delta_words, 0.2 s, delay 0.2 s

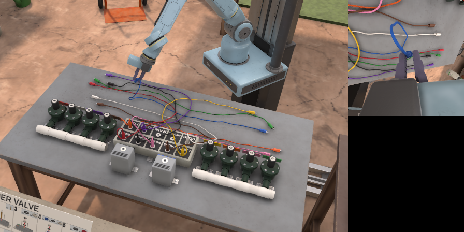R -118 1116 1388, -39 89 -22, -92 -39 6, 13. Base. Camera 1268, 2 69 72, 100 -3 0

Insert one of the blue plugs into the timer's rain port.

R right 55 up 5 near 49 tipnear 14 cw 11 tipright 4 close 13 B500500500
